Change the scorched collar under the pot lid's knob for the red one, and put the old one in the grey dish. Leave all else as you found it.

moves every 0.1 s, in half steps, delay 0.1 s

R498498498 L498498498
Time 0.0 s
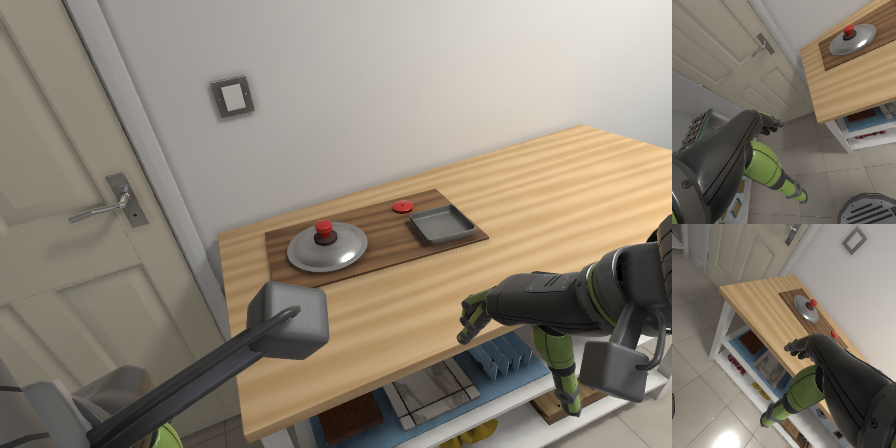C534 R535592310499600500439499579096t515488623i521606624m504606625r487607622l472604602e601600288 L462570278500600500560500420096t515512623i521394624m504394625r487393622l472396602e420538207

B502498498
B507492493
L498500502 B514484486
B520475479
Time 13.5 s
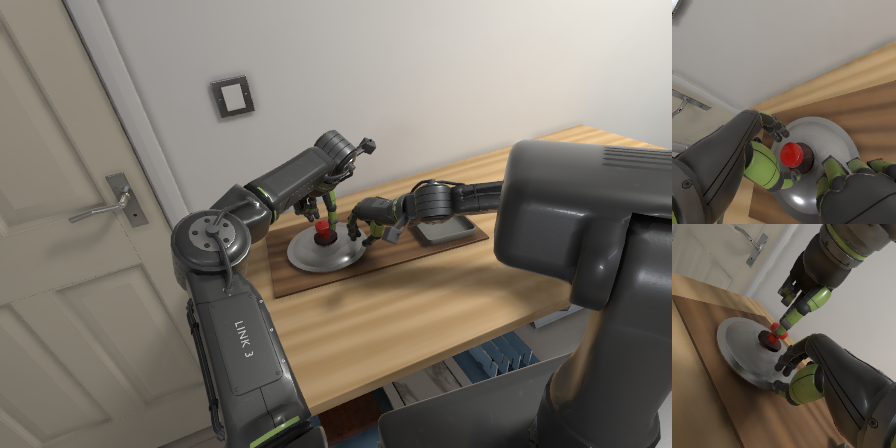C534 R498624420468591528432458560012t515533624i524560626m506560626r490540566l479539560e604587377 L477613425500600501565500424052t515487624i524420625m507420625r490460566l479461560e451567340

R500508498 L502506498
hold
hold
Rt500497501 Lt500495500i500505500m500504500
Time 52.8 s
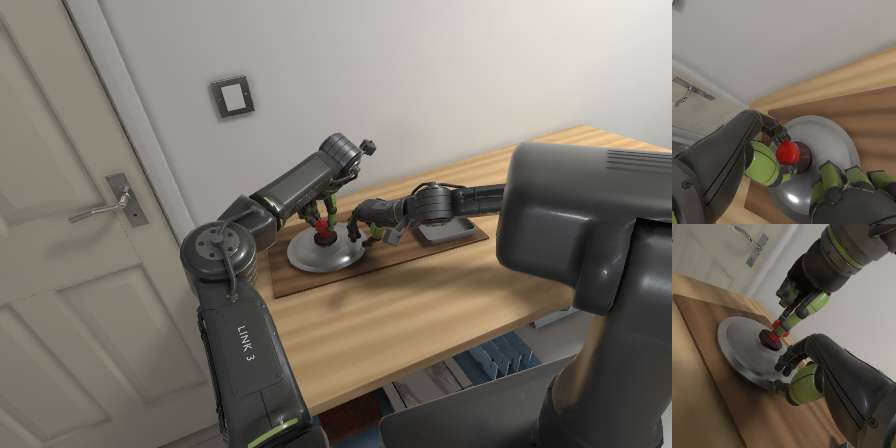C534 R498625420468590528432457559011t515534624i524560626m506560626r490540566l479539560e604588378 L477614424500600501578500438032t513477624i523430625m506430625r490458556l478458551e454572344

L500500498500432500500t502492499i500503500m500504499
L500500498500466500500t501500500i500499500m500499500r500501500
L500500498500510500500t501503500i500497500m500498500r500501500
L500500498500554500500t501504500i500496500m500496500
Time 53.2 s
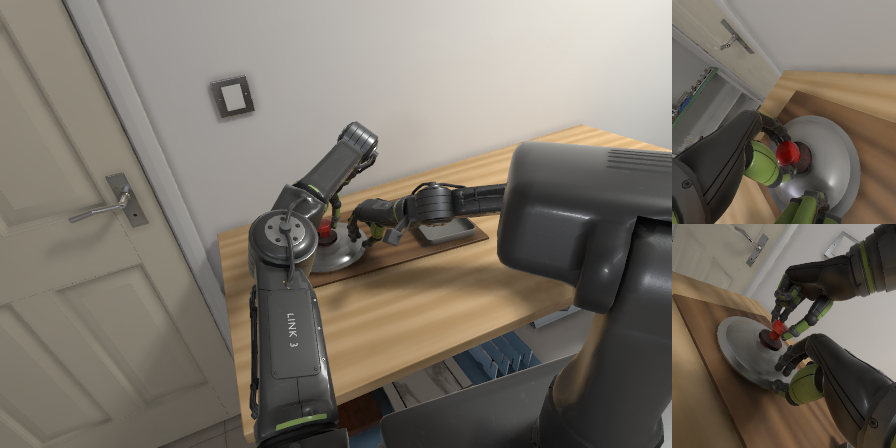C534 R498625420468590528432457559011t515534624i524560626m506560626r490540566l479539560e604588378 L477614425500600501598500482033t512478624i523430625m506430626r490457556l478458551e471575349

L498500498500580500500t501506500i500494500m500493500r500501502l500501502e403492472
L500500498498594498500t501505500r500501503l500501503
L500498498500604498500t501502500m501497500r500501507l501502506e399516463
L500496498500608500500r500501506l500501504
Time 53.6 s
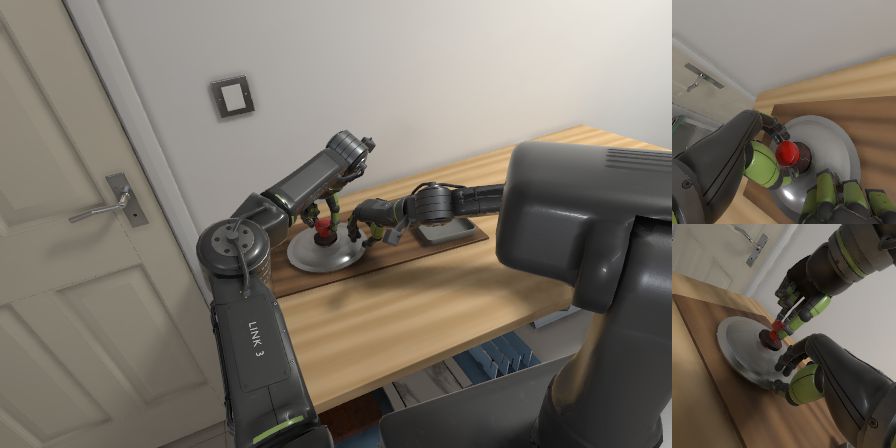C534 R498625420468590528432457559011t515534624i524560626m506560626r490540566l479539560e604588378 L477615425500600500575500434045t514484624i523424625m506423626r490459558l478459552e453573344

L498498498500610500500t501493500i500505500m501505500r500501507l501502506
L500498498502604498500t501494500m500505500
L498498500502598498500m500506500
L498498500502568500500t500496500i500505500m500506500
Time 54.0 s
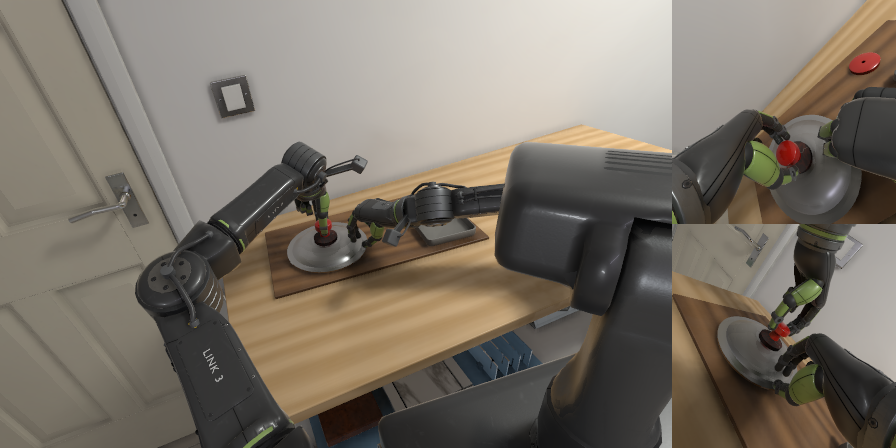C534 R497625420468590528432457559011t515534624i524560626m506560626r490540566l479539560e604588377 L477614424500600500503500400039t515480624i523426625m507426626r490460566l479461559e436580337

Lt500501500i500505500m500506500
L500498500500506498500i500505500m500503500
Lt500495499i500501500m500502499r500500499
Rt499487503 Lt500487498i500503499m500504498r500500497l500499498
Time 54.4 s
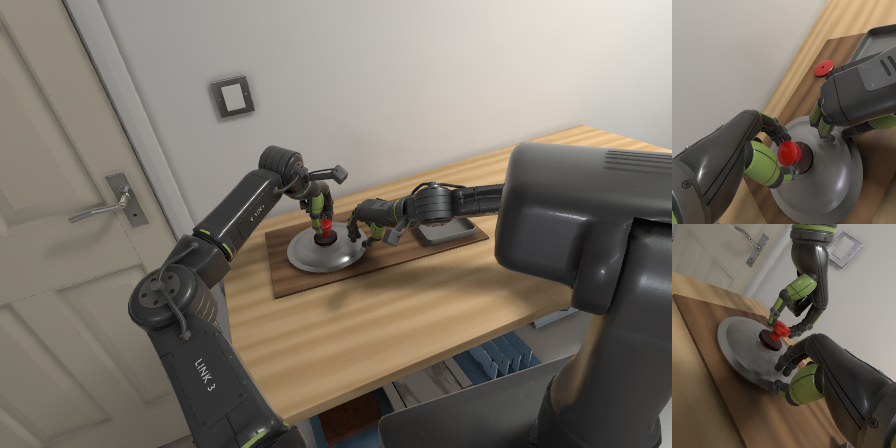C534 R497625420468590528432457559011t515534624i524560626m506560626r490540566l479539560e604588377 L477614425500600501473501404035t516480625i524430626m507431626r490460566l479461560e433583336

L502500498500498500500t501480496i499506498m499507497l501500497
L502500498500470500500t501482496i499508498m499508497r500500497
L500500500498430500500t501482496i499509498m500509497r500500497l501499497
L500500500498406500500m500510497r500500497l501500497
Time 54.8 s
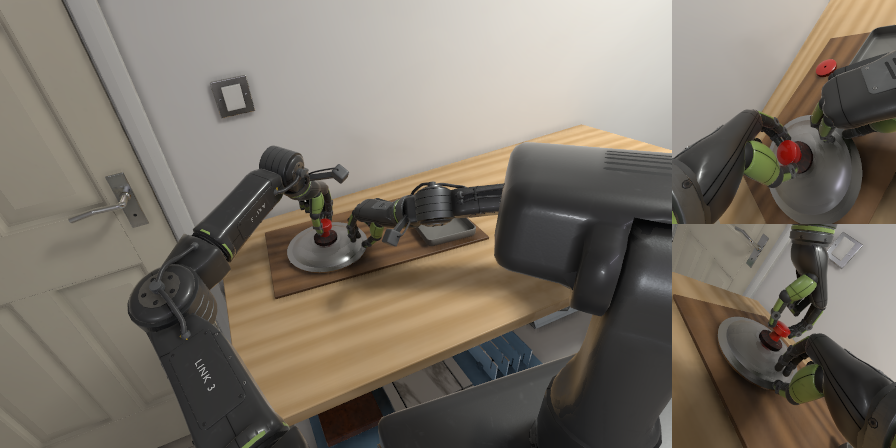C534 R497625420468590528432457559011t514534624i524560626m506560626r490540566l479539560e604588377 L477614424500600501482501402032t515477624i524430625m506430625r490460563l479461557e434582336

Rt500487502 L500500500500396500500r500500497
L500500500500392500500r500500497l500500498
L500500500500392500500
L500500500500396500500
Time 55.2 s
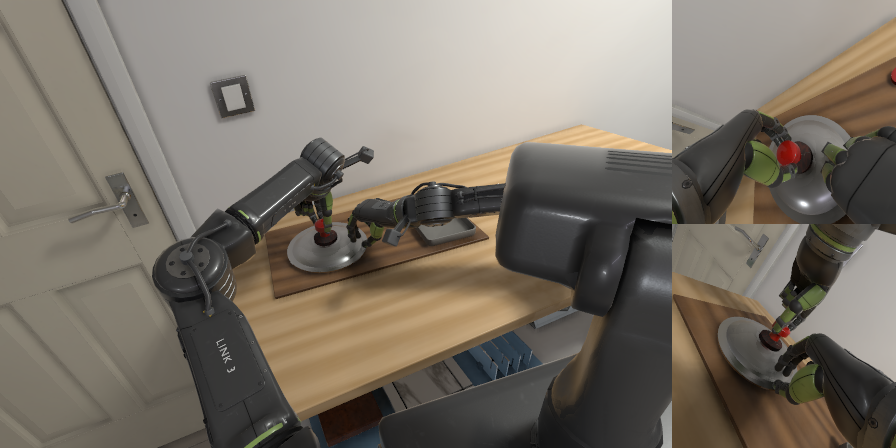C534 R497625420468590528432457559011t515534624i524560626m506560626r490540566l479539560e604588378 L477614424501600500563500422032t514477624i524431625m506431625r491460559l479461554e450574343

L500502500498404500500t503482496r500499498l500499498
L500502498498416500500t503486497i499506499m500507498
Rt500486502 L500502498500446500500t501495499i500502499m500502499r499500500l501500500
L500502498500482500500t500501500i500499500m500499500r500501501l500501501
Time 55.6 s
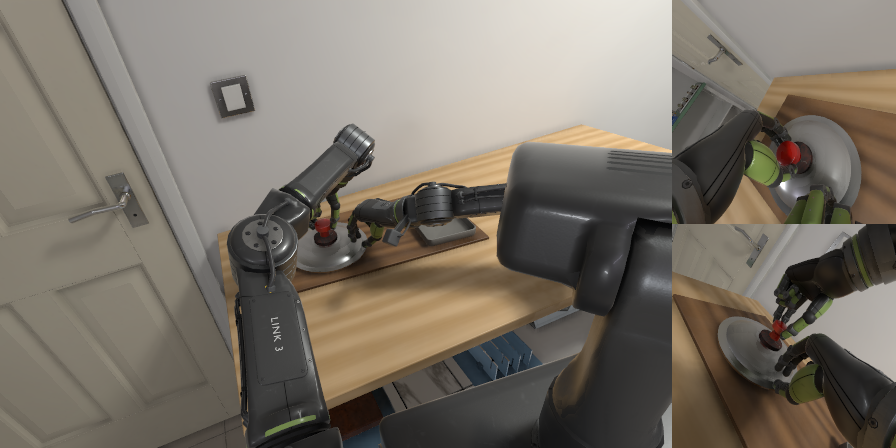C534 R498625420468590528432457559010t515534624i524560626m506560626r490540566l479539560e604588378 L477614424500600501596500473032t514478624i524431625m506431625r491460558l479460552e466575349

L500502500498530500500t500503500i500497500m500497500
L500500500498570500500t501505500i500495500m500495500
L498500498500590500500t501506500i500493500m500492500r500500503l500500503
L497498496502602498500t501504500i500495500m500494500
